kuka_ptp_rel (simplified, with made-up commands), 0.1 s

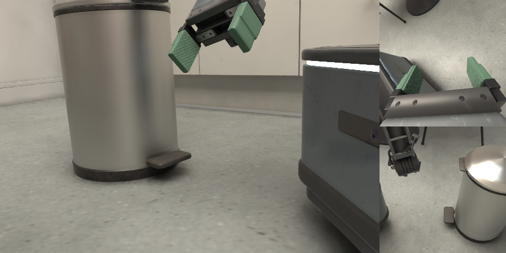R joints 51 63 109 66 54 28, 380 -173 260, 43 65 -63, 68 -69 -24, 94. Torso joints 30. Camera 442 299 259, -6 -97 -22, -100 8 -5

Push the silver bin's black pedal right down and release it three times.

PTP_REL {A1 -0.19, A2 0.00, A3 -0.60, A4 -1.01, A5 -0.79, A6 0.89}
GRIP(54.0)
